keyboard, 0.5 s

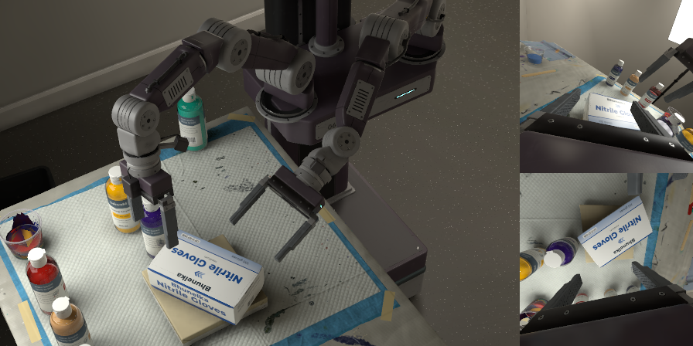R -268 1335 1089, 2 98 -22, 65 -18 -74, 110. L -64 1361 1078, -67 32 -67, -74 -21 64, 110. Camera 2306, -3 74 68, 100 4 0

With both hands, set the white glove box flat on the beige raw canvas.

R> a8 r52 w10 L> d25 r35 w14
